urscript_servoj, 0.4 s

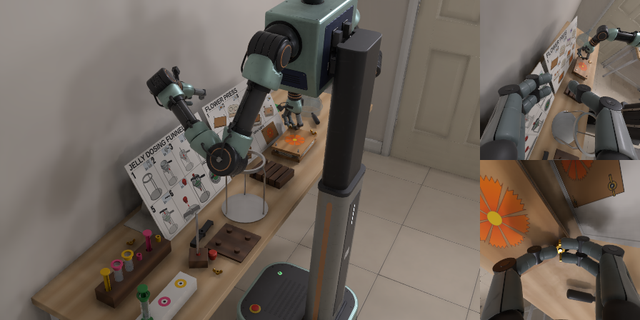R joints -29 33 101 30 -70 35, 254 -394 47, 0 0 -100, 87 -49 0, 3, tips 0 -12 129, 12 8 131, -12 8 130. L joints 2 30 124 83 -92 63, 399 133 388, 6 -80 -59, -89 -32 34, 25, tips 0 22 145, 12 -20 146, -12 -21 146. Torso joints 914. Base. Camera -539 1472 1229, 41 -72 -56, -87 -50 1
servoj([-0.5058, 0.5691, 1.7600, 0.5283, -1.2269, 0.6146]) # right
rq_move(250) # right
set_thumb([0.000, -0.012, 0.129]) # right
set_index([0.012, 0.008, 0.131]) # right
set_middle([-0.012, 0.008, 0.130]) # right
servoj([0.0368, 0.5170, 2.1595, 1.4494, -1.6061, 1.0911]) # left
rq_move(204) # left
set_thumb([0.000, 0.022, 0.145]) # left
set_index([0.012, -0.020, 0.146]) # left
set_middle([-0.012, -0.021, 0.146]) # left
set_torso([0.914])
set_base([0.000, 0.000, 0.0000])

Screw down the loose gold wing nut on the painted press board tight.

servoj([-0.5027, 0.5646, 1.7606, 0.5235, -1.2333, 1.4656]) # right
rq_move(255) # right
set_thumb([0.000, 0.000, 0.121]) # right
set_index([0.012, -0.004, 0.124]) # right
set_middle([-0.012, -0.003, 0.124]) # right
rq_move(203) # left
set_base([0.000, 0.000, 0.0005])
